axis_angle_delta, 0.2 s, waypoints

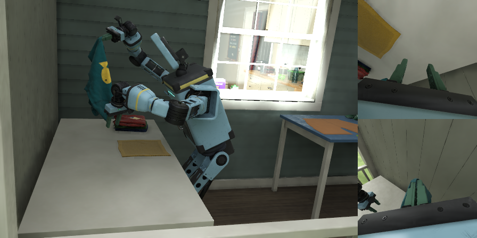R 582 -24 1438, 80 50 -33, 59 -76 30, 2. L 528 270 1027, 14 -33 -93, 83 55 -7, 48. Base. Camera 639 1944 1514, -26 -93 -26, -97 25 8

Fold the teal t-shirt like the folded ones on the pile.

right position: -2.4 -0.5 -0.4; rotation: 0.03 -0.02 1.00 12.9; gripper: 0.0
left position: -0.2 -1.9 1.0; rotation: -0.65 -0.18 -0.74 12.5; gripper: 5.7
base: 0.0 0.1 0.0
